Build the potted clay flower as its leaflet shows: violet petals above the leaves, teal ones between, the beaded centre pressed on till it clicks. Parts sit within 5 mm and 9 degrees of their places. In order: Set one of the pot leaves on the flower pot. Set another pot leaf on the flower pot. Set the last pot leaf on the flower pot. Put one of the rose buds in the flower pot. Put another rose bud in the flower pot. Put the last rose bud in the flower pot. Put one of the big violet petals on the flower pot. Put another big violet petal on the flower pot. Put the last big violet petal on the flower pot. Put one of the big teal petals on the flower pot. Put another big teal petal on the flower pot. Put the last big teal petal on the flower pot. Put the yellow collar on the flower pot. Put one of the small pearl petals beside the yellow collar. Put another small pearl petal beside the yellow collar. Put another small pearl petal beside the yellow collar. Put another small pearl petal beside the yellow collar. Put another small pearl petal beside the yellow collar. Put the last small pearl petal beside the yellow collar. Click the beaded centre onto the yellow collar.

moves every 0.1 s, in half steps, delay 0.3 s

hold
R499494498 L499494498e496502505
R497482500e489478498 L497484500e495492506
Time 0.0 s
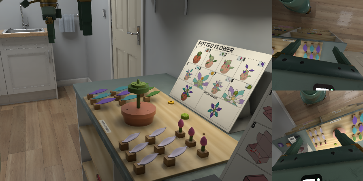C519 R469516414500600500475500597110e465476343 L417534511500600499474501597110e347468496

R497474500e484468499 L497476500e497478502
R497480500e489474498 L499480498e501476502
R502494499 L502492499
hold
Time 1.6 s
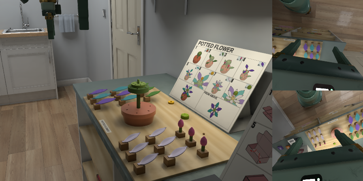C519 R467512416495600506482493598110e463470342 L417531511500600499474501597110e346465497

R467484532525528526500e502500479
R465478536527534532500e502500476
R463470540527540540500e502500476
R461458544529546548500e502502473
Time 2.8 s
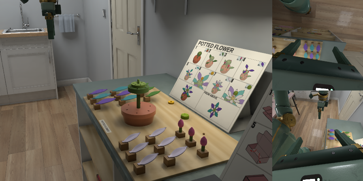C519 R451485441458546578586492551110e463470327 L417531511500600499474501597110e346465497

R593418498518566621500
R612436483520564627500
R628460467521564632500
R637488452523564630500
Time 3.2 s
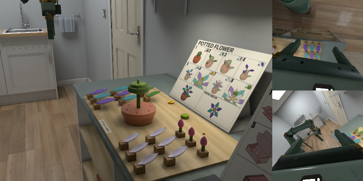C519 R465466444480507598579561511110e462471320 L417531511500600499474501597110e346465497

R635516436523564630500
R627548422524564629500
R613572410524566625500
R596594401522568619500
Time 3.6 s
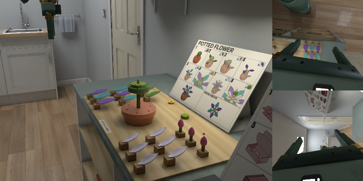C519 R493462435528495596499600505110e462473312 L417531511500600499474501597110e346465497

R574604392517570610500
R551610384514570599500e489506468
R532608379509568588500e490510467
R515606374503564580500e489510468
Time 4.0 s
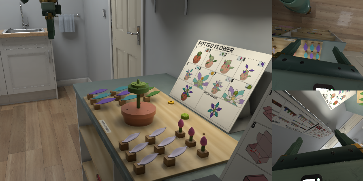C519 R513480415563523574433564538110e460475305 L417531511500600499474501597110e346465497

R498594377496558571500e486506471
R478586381492554566500e484504472
R464574392490548560500e486506475
R455564404489544556500e488506477
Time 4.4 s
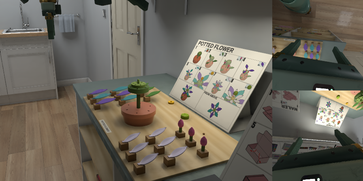C519 R517502389567560544434521572110e458477297 L417531511500600499474501597110e346465497

R450554413488538551500e487506480
R447544422489532546500e487506480
R448536431488526541500e490506483
R451526442490520537500e491504484
